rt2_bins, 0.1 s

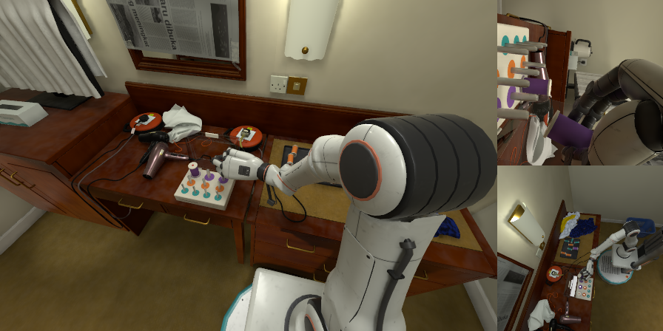R 531 378 173, 74 52 -43, -44 86 27, 31, tips 21 41 177, 34 93 178, 9 93 178, -15 61 79, -31 60 72. Base. Head 13 48. Camera 18 174 747, 65 15 -74, 22 -98 0

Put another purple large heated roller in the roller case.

0 126 147 133 123 109 128 225 128 128 128 128 128 128 128 128 128 128 128 128 128 128 128 128 128 128 128 128
